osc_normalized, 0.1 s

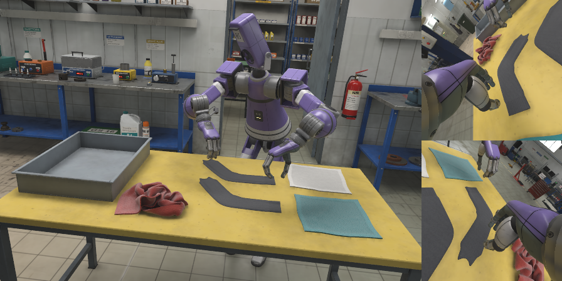R 626 41 940, 2 1 -100, 53 85 2, 34, tips 15 22 124, 21 71 125, 4 71 125, -12 72 122. L 649 340 938, 16 7 -99, -52 85 -2, 34, tips 15 -22 124, 21 -71 125, 4 -71 125, -12 -72 122. Base. Camera 1742 684 1453, -81 -47 -33, -52 85 5

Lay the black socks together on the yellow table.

[0.005, -0.002, -0.118, 0.000, 0.000, 0.000, 0.30, 0.000, 0.000, 0.000, 0.000, 0.000, 0.000, 0.000, 0.000, 0.000, 0.000, 0.000, 0.000, 0.000, -0.004, -0.121, 0.000, -0.003, 0.014, 0.29, 0.000, 0.000, 0.000, 0.000, 0.000, 0.000, 0.000, 0.000, 0.000, 0.000, 0.000, 0.000, 0.000, 0.000, 0.000]
